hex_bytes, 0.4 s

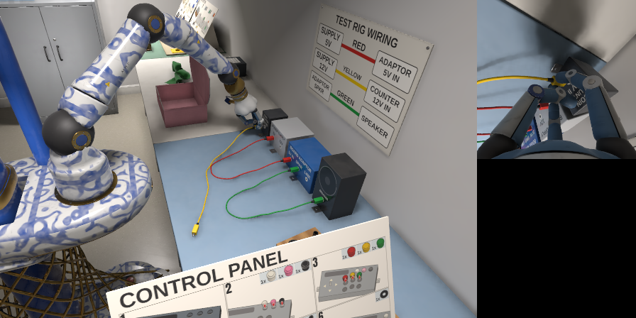R 92 619 1052, 44 88 15, 84 -47 28, 15, tips 0 24 113, 11 1 142, -11 0 142. Base. Camera 669, 2 60 80, 100 -4 0

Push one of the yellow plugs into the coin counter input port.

80D80580980B80081BDE7800800800800800800800800800800800800
